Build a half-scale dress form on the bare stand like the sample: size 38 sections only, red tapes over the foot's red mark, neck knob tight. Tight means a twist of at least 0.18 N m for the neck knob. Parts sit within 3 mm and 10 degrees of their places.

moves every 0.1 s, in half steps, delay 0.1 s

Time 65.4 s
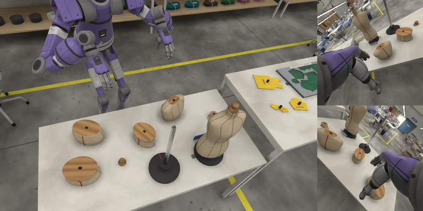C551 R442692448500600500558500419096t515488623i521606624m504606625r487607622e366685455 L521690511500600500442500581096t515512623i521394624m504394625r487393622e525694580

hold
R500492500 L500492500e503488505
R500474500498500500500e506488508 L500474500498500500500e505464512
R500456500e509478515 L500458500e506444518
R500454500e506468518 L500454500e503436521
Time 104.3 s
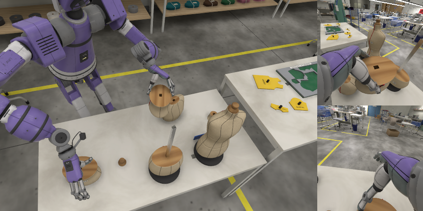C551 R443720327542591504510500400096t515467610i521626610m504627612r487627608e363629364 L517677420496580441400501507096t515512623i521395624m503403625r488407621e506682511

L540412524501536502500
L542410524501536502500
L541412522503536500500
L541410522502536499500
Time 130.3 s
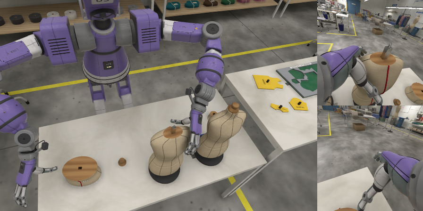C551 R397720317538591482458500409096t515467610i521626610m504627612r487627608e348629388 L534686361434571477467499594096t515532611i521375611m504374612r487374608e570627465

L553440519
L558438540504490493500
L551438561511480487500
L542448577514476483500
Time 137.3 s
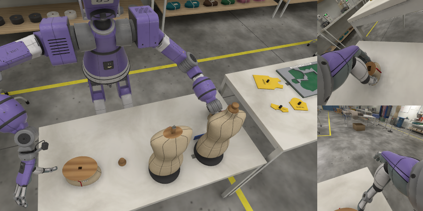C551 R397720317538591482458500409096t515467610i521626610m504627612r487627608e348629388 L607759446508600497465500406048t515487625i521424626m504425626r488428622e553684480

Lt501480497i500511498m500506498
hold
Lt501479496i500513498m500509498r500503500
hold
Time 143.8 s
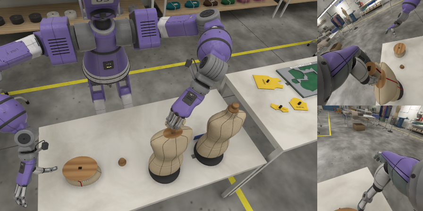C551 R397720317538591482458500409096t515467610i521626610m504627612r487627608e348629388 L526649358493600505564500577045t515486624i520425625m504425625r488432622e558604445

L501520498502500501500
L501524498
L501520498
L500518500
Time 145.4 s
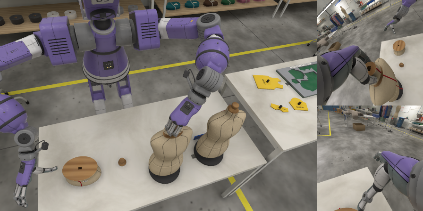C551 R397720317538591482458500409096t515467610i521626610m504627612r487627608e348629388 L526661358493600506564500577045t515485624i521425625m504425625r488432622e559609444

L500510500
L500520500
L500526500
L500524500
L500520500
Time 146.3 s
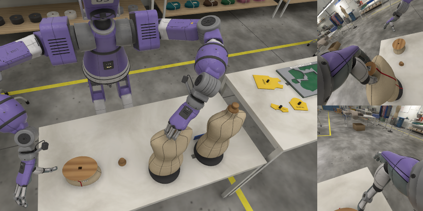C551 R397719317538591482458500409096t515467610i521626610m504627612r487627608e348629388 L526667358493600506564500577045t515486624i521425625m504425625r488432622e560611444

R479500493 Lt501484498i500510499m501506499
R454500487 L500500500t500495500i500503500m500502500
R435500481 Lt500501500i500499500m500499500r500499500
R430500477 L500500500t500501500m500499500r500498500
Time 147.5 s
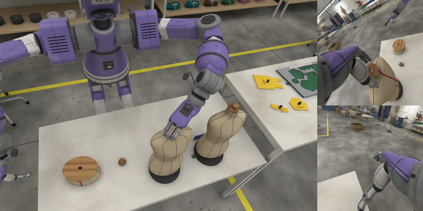C551 R374720309538591482458500409096t515467610i521626610m504627612r487627608e343629393 L526661359493600506564500577077t515500625i521407626m504407626r488408622e560609445

L484440556
L478446573t500499500
L474448580
L474450580
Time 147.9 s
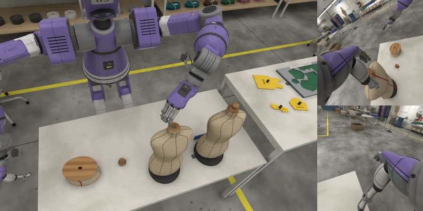C551 R374720309538591482458500409096t515467610i521626610m504627612r487627608e343629393 L521649373493600506564500577077t515499625i521407626m504407626r488407622e562604458

L474450580
L473448582
L474450578
L476454574
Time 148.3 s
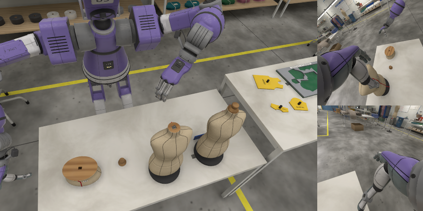C551 R374720309538591482458500409096t515467610i521626610m504627612r487627608e343629393 L516638390493600505564500577077t515499625i521407626m504407626r488407622e564603471

L479460565
L482466555e505510531
L486472544e504510520
L489478532
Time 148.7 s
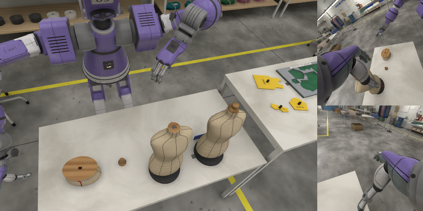C551 R374720309538591482458500409096t515467610i521626610m504627612r487627608e343629393 L512630403493600506564500577077t515499625i521407626m504407626r488407622e565605479

L494488517
L498496506
hold
hold
hold
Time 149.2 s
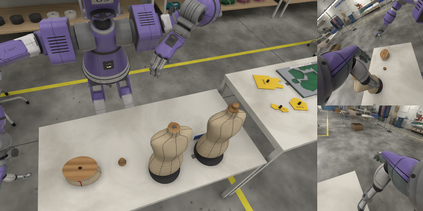C551 R374720309538591482458500409096t515467610i521626610m504627612r487627608e343629393 L511628405493600506564500577077t515499625i521407626m504407626r488407622e565605480

B500500501
B500503507
B499509518
B499516532
B498522544
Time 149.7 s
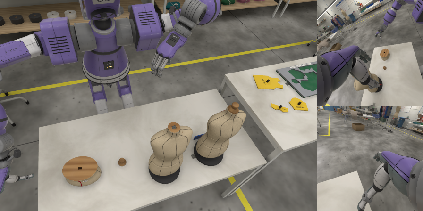C551 R381720308539591483461500408096t515467610i521626610m504627612r487627608e350629390 L515628408493600506561499579077t515499625i521407626m504407626r488407622e568605487

B497527555
B496531563
B496533567
B496535571
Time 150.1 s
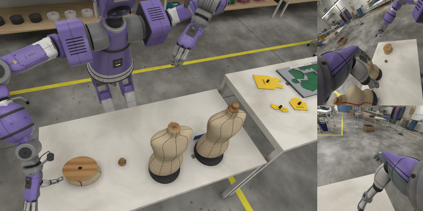C551 R421720305541591490477500403096t515467610i521626610m504627612r487627608e379629380 L536629427492600505547500588077t515499625i521407626m504407626r488407622e575605516

B496534570
B496534569
B497530562
B497526554
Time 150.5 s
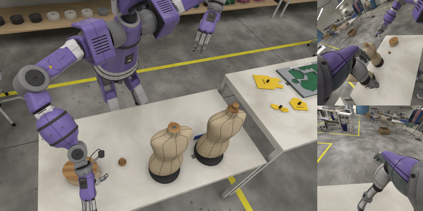C551 R470720311542591499498500400096t515467610i521626610m504627612r487627608e412629375 L557629454491600503528500596077t515499625i521407626m504407626r488407622e576606548

B498521544
B498516532
B499510519
hold
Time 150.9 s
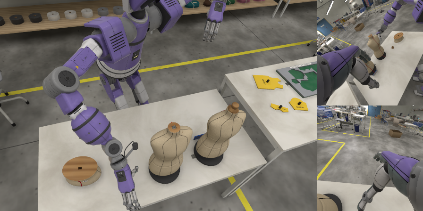C551 R497719320542591504510500401096t515467610i521626610m504627612r487627608e428629376 L566629472491600501516500599077t515499625i521407626m504407626r488407622e574606565

hold
hold
hold
hold
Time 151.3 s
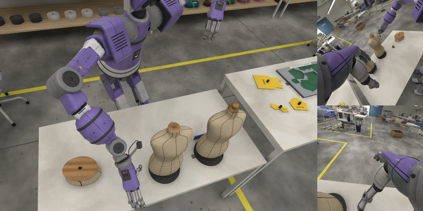C551 R498720319542591504511500401096t515467610i521626610m504627612r487627608e428629376 L566629472491600502515500599077t515499625i521407626m504407626r488407622e574605565

hold
hold
hold
hold
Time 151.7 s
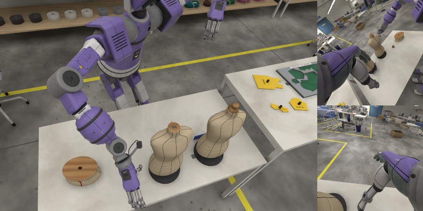C551 R498720320542591504511500401096t515467610i521626610m504627612r487627608e428629376 L566629472491600502515500599077t515499625i521407626m504407626r488407622e574605565

Rt500503503i501497504m500499501r500496502
Rt503509508i502492508m501493506r499474508
Rt500516511i503485512m502487510r501429494
Rt499518510i502483510m502487510r502421467
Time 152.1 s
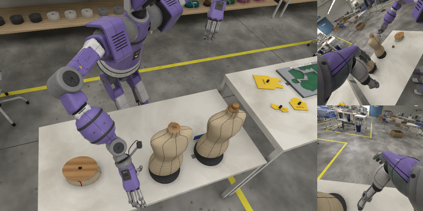C551 R498720320542591504511500401096t517474617i523619617m505621617r487597615e428629376 L566629472491600502515500599077t515499625i521407626m504407626r488407622e574605565

Rt500513506i501488506m502486508r503442455
Rt501507503i500493503r502479466
Rt500502501r501496486
Rm500498501r500499493
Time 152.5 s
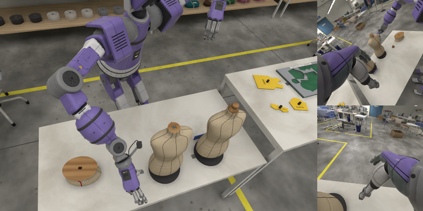C551 R498720320542591504511500401096t516488623i523607624m507607625r490540571e428629376 L566629473491600502515500599077t515499625i521407626m504407626r488407622e574605565

Rt499500500r500500495
hold
R494498505500500503500t500504501i500492501m500495500
R474494522499500508500t500510501i500486501m500490500
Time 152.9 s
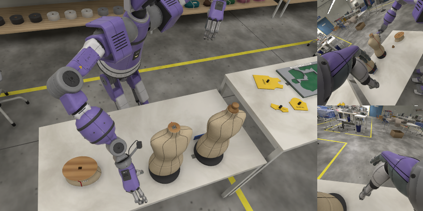C551 R497720320541591504511500401096t515488623i523604624m507606625r490540566e428629376 L566629472491600502515500599077t515499625i521407626m504407626r488407622e574605565

R454492542499502517500t500511501i500485501m500488500
R439492561500502521500t500512500i500487500m500488500
R437496570501500523500t500512500i500494500m500488500
R447506567500498518500t500507500i500495500m500489500
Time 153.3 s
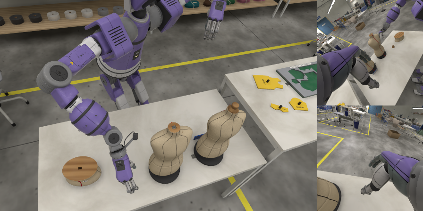C551 R485718332528596503510500400071t515503624i523587625m507591625r490540566e414628382 L566629473491600502515500599077t515499625i521407626m504407626r488407622e574605565

R467516560500496513500t500507500i500496500m500495500e424582547
R472520559499498511500t500503500i500498500m499500500e425612560
R465528567498500513500t500511500i500495500m500497500r500501499e440598562
R460542579497502515500t500501500i500499500m500499500r500501500e459566551
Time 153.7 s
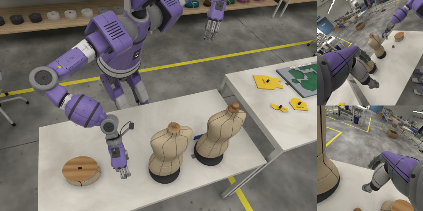C551 R476724347518598502511500401056t515512624i523583625m506584625r490540565e399648394 L566629472491600502515500599077t515499625i521407626m504407626r488407622e574605565

R467556581497502518500t500507500i500496500m500495500r500500499e484540527
R472566577499504520500t500497500i500501500m500499500r500500501e499536514
R480570559500506518500e506550513
R485570544500504516500m500501500
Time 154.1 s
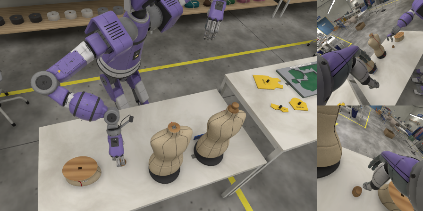C551 R471736361506600500508500400055t515512624i523582625m506582625r490540566e397658399 L566628472491600502515500599077t515499625i521407626m504407626r488407622e574606565

R492560525499502511500m500501500
R496548514500502506500
R500530506
R500512503
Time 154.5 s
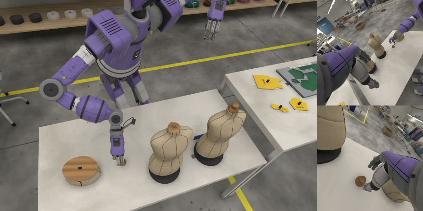C551 R469746365500600500506500400057t515510624i523583625m506583625r490541566e399668403 L566629472491600502515500599077t515499625i521407626m504407626r488407622e574606565

hold
hold
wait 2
R499500498
R500500497
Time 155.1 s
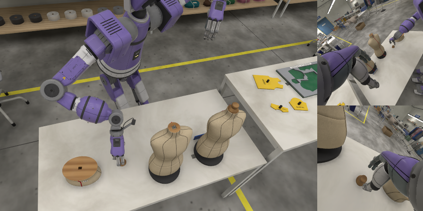C551 R469746365500600500506500400057t515510624i523583625m506583625r490541566e399668403 L566629472491600502515500599077t515499625i521407626m504407626r488407622e574606565

hold
hold
hold
R498520501501500502500t500505500i500495500m500496500
R498540501m500495500
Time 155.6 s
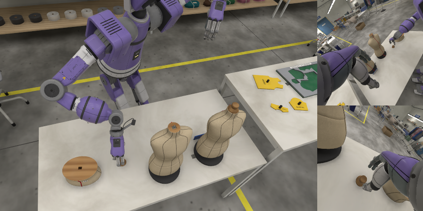C551 R469747364500600500506500400057t515511624i523583625m506583625r490541566e399669404 L566629472491600502515500599077t515499625i521407626m504407626r488407622e574606565

R500548500t500502500i500499500m500499500
R501542502t500509499i500497500m500496499r500500499
R500534500t500501500i500499500m500499500r500499500
R500526500t500505500i500496500m500497500r500500499
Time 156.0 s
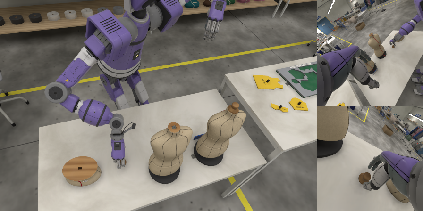C551 R469756365500600501506501400046t515517624i523579625m506579625r490541566e401676407 L566629472491600502515500599077t515499625i521407626m504407626r488407622e574606565

R500514500t500497500i501500500m500500501r500500501
Rt500498500
Ri500501500
hold
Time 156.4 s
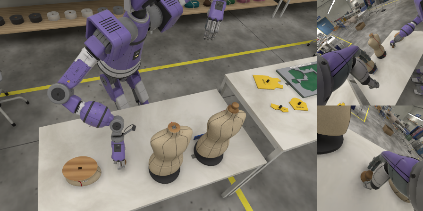C551 R469759365500600500506500400047t515516624i524578625m506578626r490540567e402678408 L566629472491600502515500599077t515499625i521407626m504407626r488407622e574606565

Rt500502500i500497500m500497499r500500499
Rt500505500i500495500m500494499
Rm500495500
Rt500504500i500495500m500496500
Rt500504500i500495500m500496500
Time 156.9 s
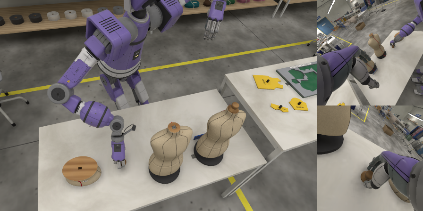C551 R469759365500600500506500400037t515520624i524572625m506573625r490540566e402678408 L566629472491600502515500599077t515499625i521407626m504407626r488407622e574606565

Ri500495500m500495500
Rt500503500i500495500m500495500
Rt500504500i500495500m500496500
Ri500495500m500495500
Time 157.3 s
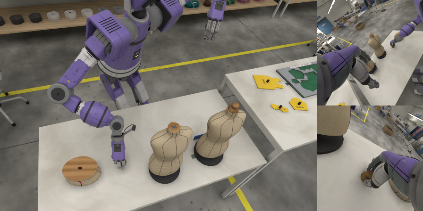C551 R469759365500600500506500400027t515524624i524566625m506567625r490540566e402678408 L566629472491600502515500599077t515499625i521407626m504407626r488407622e574606565

Rt500504500i500495500m500495500
Rt500499500i499500500m500498500
Rt500506499i499498499m500499499
Rt501512497i499496498m500497498r500500497
Rt501516496i499493498m500495497
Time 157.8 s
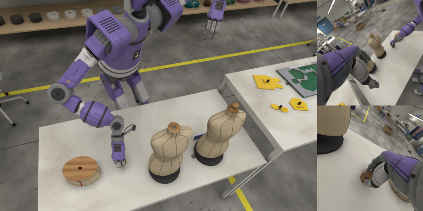C551 R469759365500600500506500400024t515525624i523564625m506565625r490540565e402678408 L566629472491600502515500599077t515499625i521407626m504407626r488407622e574606565

Rr500500497
Ri499492498m500494498r500500497
hold
Rr500500497
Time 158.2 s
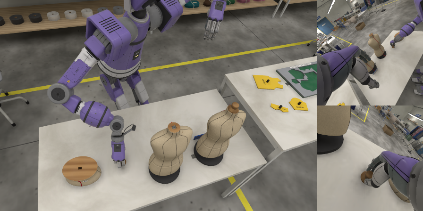C551 R469759365500600500506500400023t515526624i524564625m506565625r490540561e402678408 L566629472491600502515500599077t515499625i521407626m504407626r488407622e574606565

Ri499493498r500501497
R500496500 L498504501
R500480500r500501497e495482488 L497524508501494507500
R500460500e491468481 L493548517500488516500
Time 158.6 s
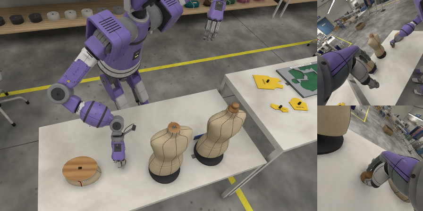C551 R469757365500600500506500400023t515526624i524564625m506565625r490541558e401676407 L566631473489599502514500599077t515499625i521407626m504407626r488407622e574607566

R500436500498498501500e486450472 L490570525500482521500
R503416497500496500500r500501499 L485582529499478527500
R507404496501494502500 L484588530498474528500
R510398494501492502500 L484588527498474525500
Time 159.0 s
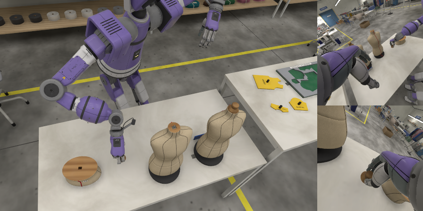C551 R470740364500600500509500400023t515526624i524564625m506565625r490542556e398663400 L562647479471596498498502600077t515499625i521407626m504407626r488407622e572623575

R515404493501490502500 L486584523497476524500
R519404491503488503500e500432476 L486584520497476524500
R523404490503486503500e490478504 L487584519494474524500
R523402490501486502500 L487586519494472524500
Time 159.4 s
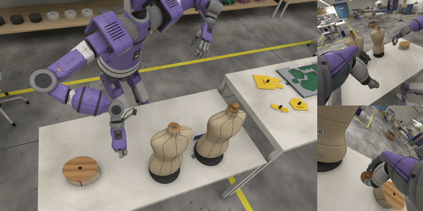C551 R474717362498600501519501402023t515526624i524564625m506565625r490543556e398649396 L558667483453587486476503597077t515499625i521407626m504407626r488407622e564643583

R525400489498484501500 L486588515493472522500
R526402488501484502500 L488588510493472522500e428562530
R529402485500484500500 L491586505493472519500
R531402487500482500500 L493584501492470518500
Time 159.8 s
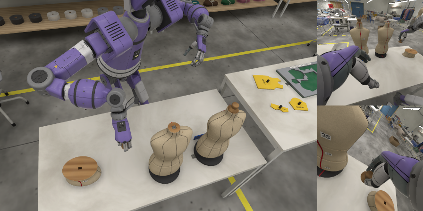C551 R479698360498600501529501404023t515526624i524564625m506565625r490543556e398648395 L556684485445579473458502591077t515499625i521407626m504407626r488407622e549658590

R532400488500482497500 L492584494490468519500
R533406490500482497500 L494582490490470516500
R541406489500482497500 L494582481490468516500
R545408491500482497500 L495580473490468516500
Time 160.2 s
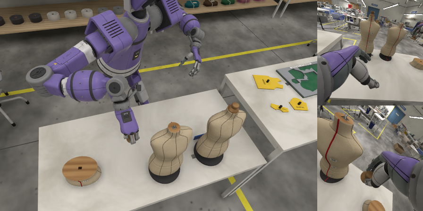C551 R487677358500600500542501409023t515526624i524564625m506565625r490543556e402640390 L554702481443568454438502578077t515499625i521407626m504407626r488407622e538666592

R550412494502482496500 L496578461489468515500
R557416496502484496500 L497576450486470515500
R568420497500484497500e550408478 L497572432485472513500e442606442
R575430498500486500500e562412481 L498562418486476512500
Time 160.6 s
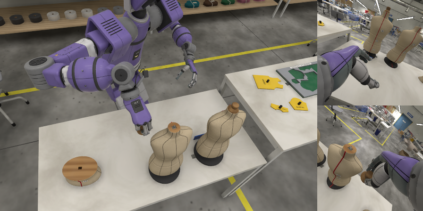C551 R500659357501600501553500415023t515526624i524564625m506565625r490543556e411622385 L553718470448556435422501563077t515499625i521407626m504407626r488407622e529682584

R579444503500488500500e568416487 L497546408488482510500
R583454505497490500500e570422492 L497532402489488509500
R580466507497490500500e570436495 L498518396489494509500
R572478507498492501500e566454496 L498508393490498506500
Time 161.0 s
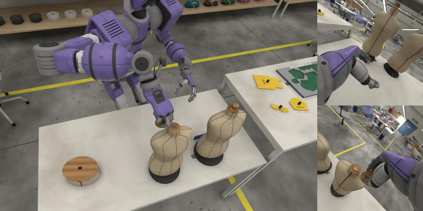C551 R517648358500600500560500420023t515526624i524564625m506565625r490543556e426605382 L552725448451546426417499555077t515499625i521407626m504407626r488407622e522701564

R556494504500494500500 L498500391491502505500
R539510503500496500500 L498494393494506505500
R520512501 L496488395494508505500
R506506500 L498484396494510505500
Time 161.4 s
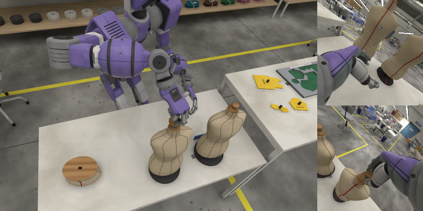C551 R526649359499600500563501422023t515526624i524564625m506565625r490543556e435601382 L551723422445538426420499560077t515499625i521407626m504407626r488407622e525710542

L495480396493512504500
L493478397493512504500e550496412
L491478394494514505500e566484414
L492478396494514505500e577472415
